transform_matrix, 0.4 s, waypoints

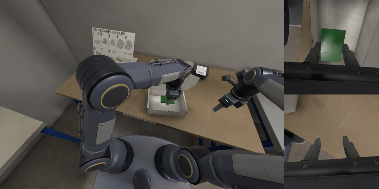R 327 -390 151, 0 0 -100, 50 -87 0, 50. L 369 -116 130, 0 1 -100, 100 0 0, 49. Base. Head 6 54. Camera 44 6 614, 58 6 -81, 10 -99 0
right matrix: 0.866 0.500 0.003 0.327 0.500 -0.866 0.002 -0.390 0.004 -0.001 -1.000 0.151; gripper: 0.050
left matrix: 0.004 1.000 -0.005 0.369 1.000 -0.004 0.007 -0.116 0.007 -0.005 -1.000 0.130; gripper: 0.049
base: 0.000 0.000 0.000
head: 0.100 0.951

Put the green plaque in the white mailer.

right matrix: 0.866 0.500 0.002 0.327 0.500 -0.866 0.003 -0.390 0.004 -0.001 -1.000 0.151
left matrix: 0.026 1.000 0.001 0.374 1.000 -0.026 0.001 -0.184 0.001 0.001 -1.000 0.075; gripper: 0.040
